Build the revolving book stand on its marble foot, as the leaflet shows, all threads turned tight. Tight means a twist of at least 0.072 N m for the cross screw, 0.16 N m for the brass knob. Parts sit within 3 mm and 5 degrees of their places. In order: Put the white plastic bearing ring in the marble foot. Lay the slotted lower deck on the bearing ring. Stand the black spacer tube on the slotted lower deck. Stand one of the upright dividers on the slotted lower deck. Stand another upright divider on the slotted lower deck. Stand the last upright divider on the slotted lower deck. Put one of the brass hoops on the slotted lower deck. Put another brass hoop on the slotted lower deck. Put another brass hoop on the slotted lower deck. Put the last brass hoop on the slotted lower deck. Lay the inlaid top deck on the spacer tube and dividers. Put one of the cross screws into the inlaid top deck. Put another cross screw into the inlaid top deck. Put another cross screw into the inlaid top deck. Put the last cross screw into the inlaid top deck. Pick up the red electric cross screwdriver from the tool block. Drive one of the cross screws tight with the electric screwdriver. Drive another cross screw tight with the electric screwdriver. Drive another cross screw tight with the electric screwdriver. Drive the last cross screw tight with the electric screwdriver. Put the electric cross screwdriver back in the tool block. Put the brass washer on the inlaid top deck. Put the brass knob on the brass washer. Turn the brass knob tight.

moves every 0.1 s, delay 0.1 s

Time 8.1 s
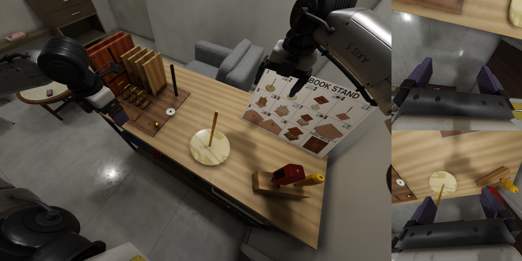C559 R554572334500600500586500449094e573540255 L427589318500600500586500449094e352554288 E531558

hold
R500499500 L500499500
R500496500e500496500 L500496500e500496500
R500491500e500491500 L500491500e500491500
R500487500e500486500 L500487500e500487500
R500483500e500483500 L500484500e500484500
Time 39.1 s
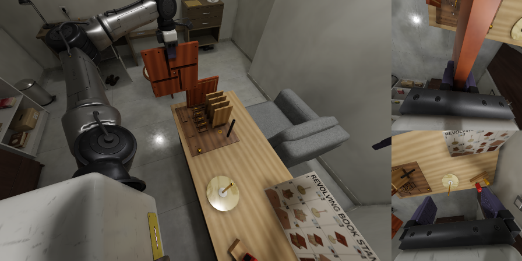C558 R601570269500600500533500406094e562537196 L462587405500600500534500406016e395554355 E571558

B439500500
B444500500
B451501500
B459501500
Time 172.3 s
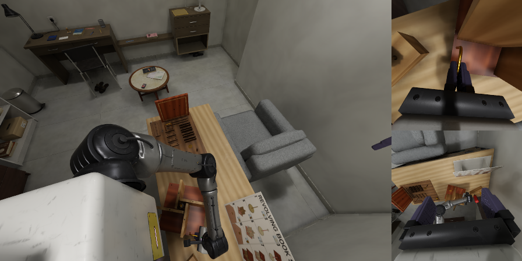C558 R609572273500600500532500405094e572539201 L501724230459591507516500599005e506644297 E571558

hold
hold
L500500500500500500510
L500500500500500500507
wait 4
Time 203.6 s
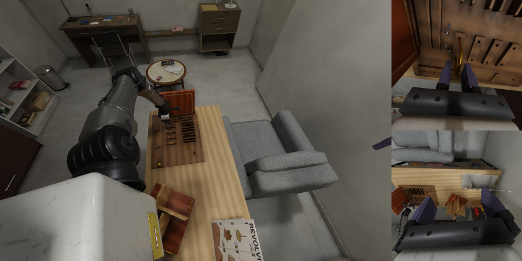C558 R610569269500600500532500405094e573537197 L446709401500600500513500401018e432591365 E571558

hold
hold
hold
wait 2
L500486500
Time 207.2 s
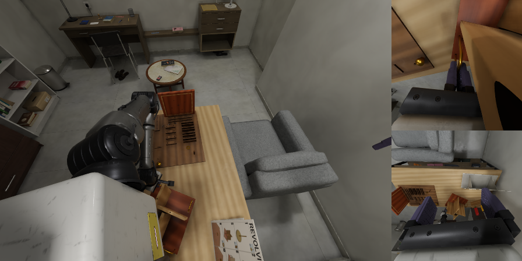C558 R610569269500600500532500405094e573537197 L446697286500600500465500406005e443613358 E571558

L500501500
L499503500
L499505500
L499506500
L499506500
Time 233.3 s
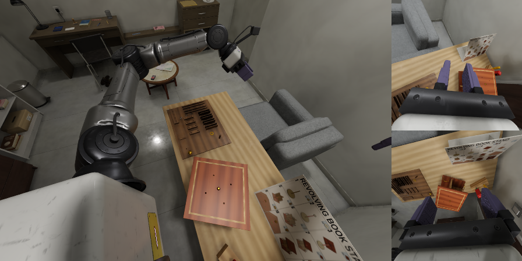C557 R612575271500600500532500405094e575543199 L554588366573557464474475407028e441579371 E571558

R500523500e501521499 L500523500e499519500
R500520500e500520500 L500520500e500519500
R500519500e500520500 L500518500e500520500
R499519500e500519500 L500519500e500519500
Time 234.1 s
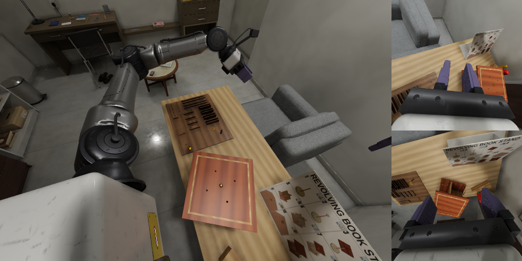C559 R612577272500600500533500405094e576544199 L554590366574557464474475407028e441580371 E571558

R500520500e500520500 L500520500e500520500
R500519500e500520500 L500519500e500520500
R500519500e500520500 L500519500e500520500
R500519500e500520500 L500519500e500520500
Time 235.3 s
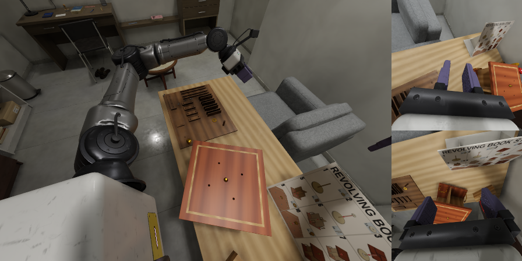C558 R612574271500600500532500405094e576542198 L555587365574557464474475407028e441577370 E571558

R500518500e500519500 L500519500e500519500
R500518500e500519500 L500519500e500519500
R500518500e500519500 L500518500e500519500
R500518500e500518500 L500517500e500519500
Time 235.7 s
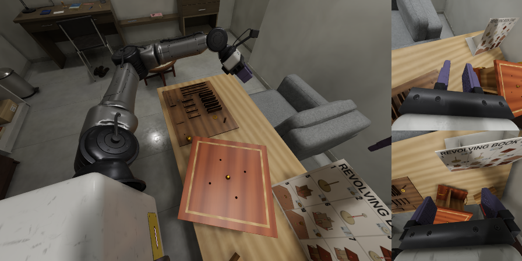C558 R611577272500600500532500405094e574544200 L554590367573557463473475407028e440580372 E571558

R500518500e499518500 L500517500e500518500
R500520500e500520500 L500520500e500520500
R500521500e500520500 L500521500e500520500
R500520500e500519500 L500520500e500520500
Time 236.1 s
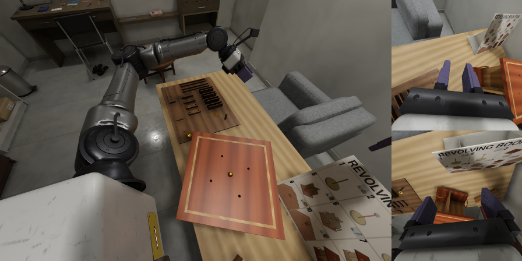C558 R609573272500600500533500406094e574540199 L551586366574557464474475407028e438576370 E571558

R500518500e500519500 L500518500e500519500
R500518500e500519500 L500519500e500519500
R500520500e500519500 L500520500e500519500
R500520500e500519500 L500519500e500519500
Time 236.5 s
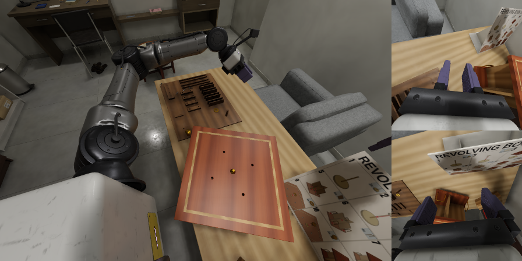C558 R604576271500600500534500406094e569544198 L546590364574557465475475407028e432580367 E571558

R500519500e500519500 L500519500e500519500
R500518500e500519500 L500518500e500519500
R500516500e499518501 L500516500e500519500
R500513500e498516502 L500513500e501519500
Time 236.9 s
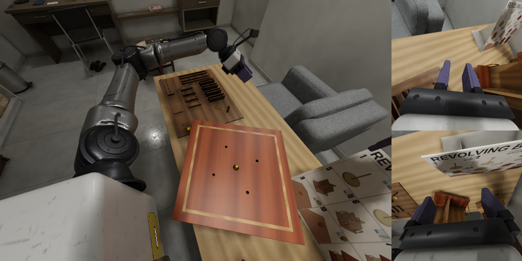C558 R612576273500600500534500406094e577543200 L553589367574557464475475407028e440579370 E571558

R500509500e499512501 L500509500e501514500
R500505500e500506500 L500505500e500507500
hold
hold
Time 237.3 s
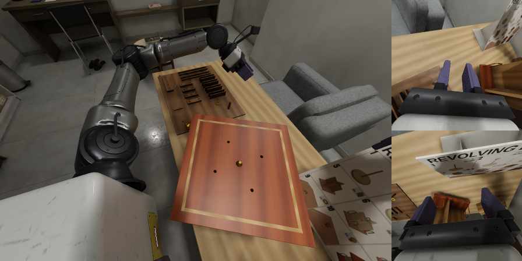C558 R608570272500600500532500405094e572537200 L551583367573557463473475407028e438574372 E571558

hold
L500502501
L502503506502498499500
L504504515504494498500
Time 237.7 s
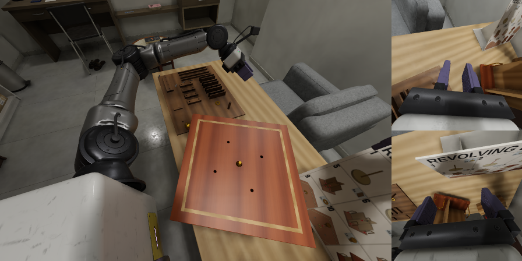C557 R610572272500600500534500406094e574539200 L552586367575557466476476406028e438576370 E571558

L506506524506491496500
L506508534510488494500
L506508542513486493500
L505507548515484492500
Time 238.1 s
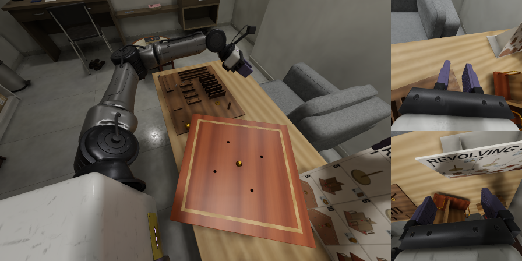C557 R610572272500600500534500406094e574539200 L554589381583554487491491401028e437576369 E571558

L503505553518484490500
L499503555522485489500
L495499553524487488500
L491495549526490488500
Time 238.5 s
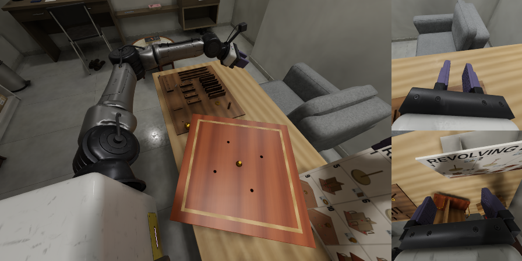C557 R610572272500600500534500406094e574539200 L554590404590539521513521403028e435575369 E571558

L489493543528493488500
L489492534529497490500
L489493524528502492500
L489495516526505494500
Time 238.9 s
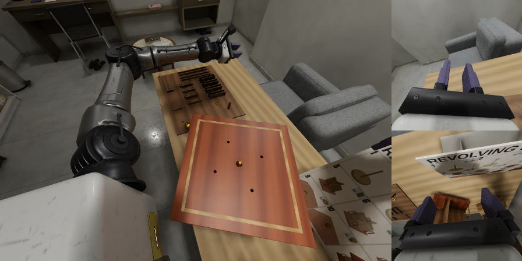C557 R610572272500600500534500406094e575539200 L549586419593513535522556420028e432574368 E571558

L490499508525508496500
L491502501522510498500
L491505497519511500500
L492508495516511501500
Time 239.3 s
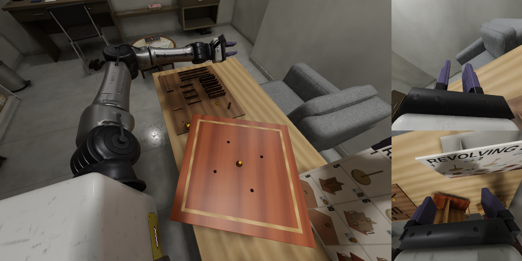C557 R610572272500600500534500406094e575539200 L544587420597500524515579441028e430573368 E571558

L493509493513510502500
L494509493510508503500
L496507495507506502500
L498504497503504501500
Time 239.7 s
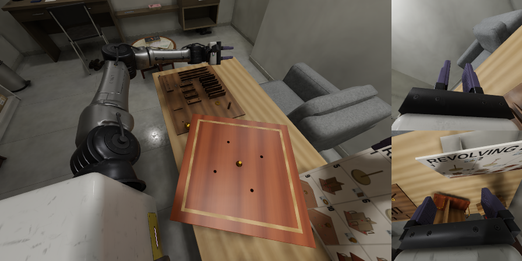C557 R610572272500600500534500406094e575539200 L542591417599500511505588453028e430573368 E571558

L499502499
L499500500500500500500
hold
hold
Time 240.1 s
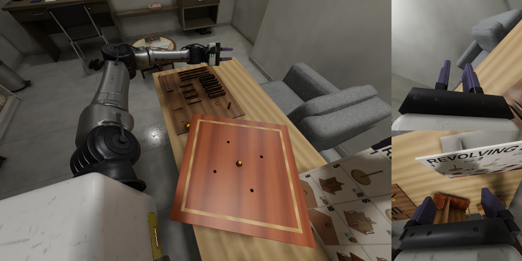C557 R610572272500600500534500406094e574539200 L541591417599501510504589454028e429573368 E571558

L496490501503500506489
L489480503506500513500
L475481508508501518500
L463488511510502522500
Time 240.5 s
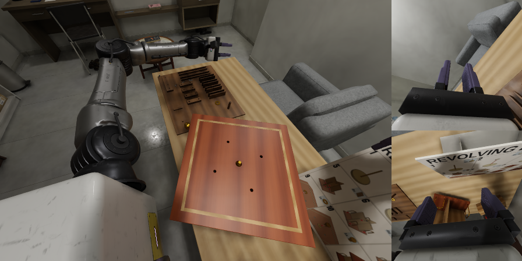C557 R610572273500600500534500406094e574539200 L536585419598516510489591460028e425567367 E571558

L452497514511504525500
L446504515511505527500e485460490
L442509517510506528500
L440511518509507527500
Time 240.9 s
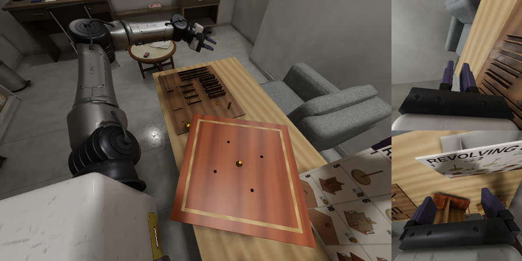C558 R608570272500600500532500405094e572537200 L514584426585551508451584477017e418548365 E571558

L438513519509509526500
L438516519508510526500
L439519520506510525500
L440522521505510524500
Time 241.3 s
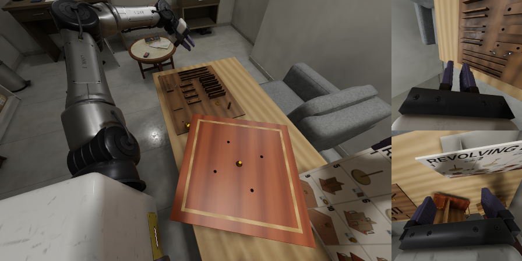C557 R610572272500600500534500406094e575539200 L487592433561579506421561494017e418543360 E571558

L442525520504510522500
L444529519503511521500
L445534517503511520500
L447539516502510519500
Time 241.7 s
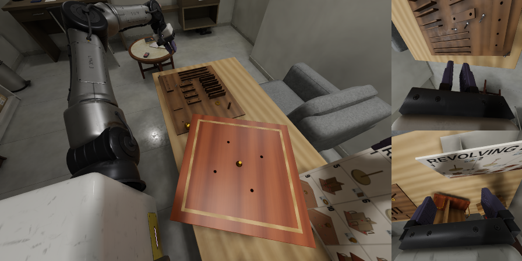C557 R610572272500600500534500406094e575539200 L462604441534594504406534509017e421547363 E571558

L452543513501509518500
L456547510500509517500
L464546508500508514500
L474542506500507512500
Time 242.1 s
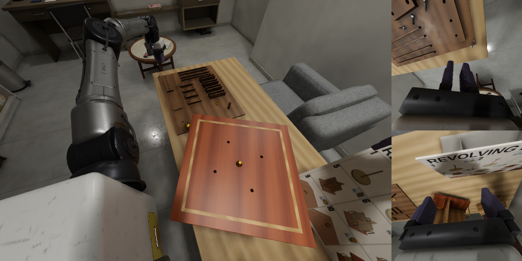C557 R610572272500600500534500406094e575539200 L442622446511599501403510522017e425559366 E571558

L484534503500506509500
L492526500499504507500
L497515500
L499506500500501501500
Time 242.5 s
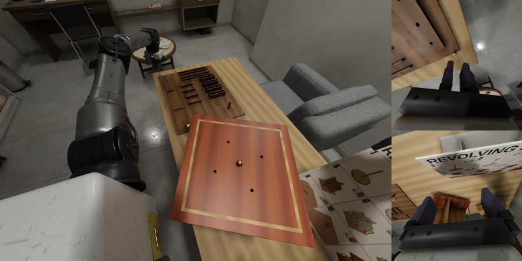C557 R610572272500600500534500406094e575539200 L438633446500600500404500527017e427569367 E571558

hold
hold
hold
hold
hold
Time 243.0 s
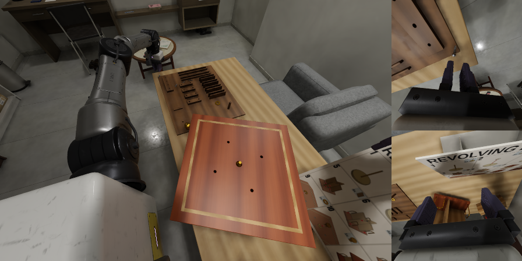C557 R610572272500600500534500406094e575539200 L438633446500600500404500528017e427569367 E571558

L505506500500501500500
L508513500500502500500
L507516499500502500500
L504514499
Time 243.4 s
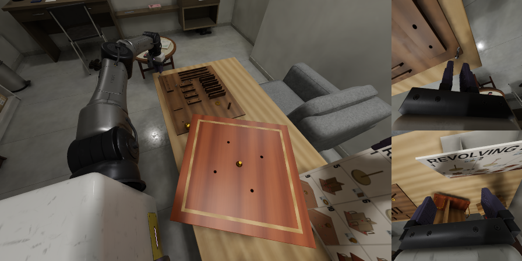C557 R610572272500600500534500406094e575539200 L440637446500600500405500530017e428574367 E571558

L501513500
L500511501
L500507500
hold
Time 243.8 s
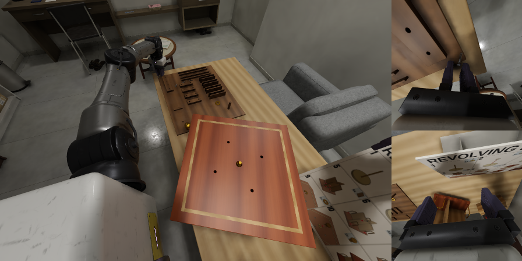C557 R610572272500600500534500406094e575539200 L440642446500600500405500530017e429578367 E571558

hold
L500500500500500500483
L500500500
hold
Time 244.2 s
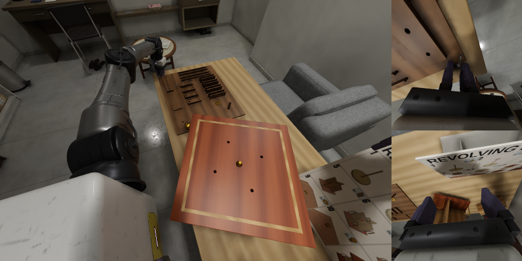C557 R610572272500600500534500406094e575539200 L440642446500600500405500530013e429577367 E571558

hold
hold
hold
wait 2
L500486499499502501500
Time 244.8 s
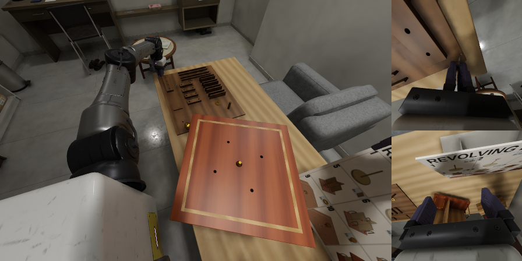C557 R610572272500600500534500406094e575539200 L440642446500600500405500530008e429577367 E571558

L501471496499504501500
L505461488497511501500
L509459477493518502500
L513461464491521502500
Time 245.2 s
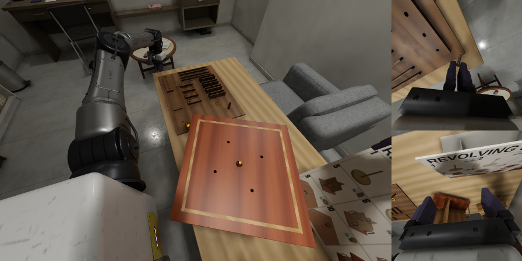C557 R610572273500600500534500406094e575539200 L443627441497600495411500545008e427558366 E571558

L516465452490522502500
L517470446490522501500e487450482
L519472445490522500500
L520473445489522499500
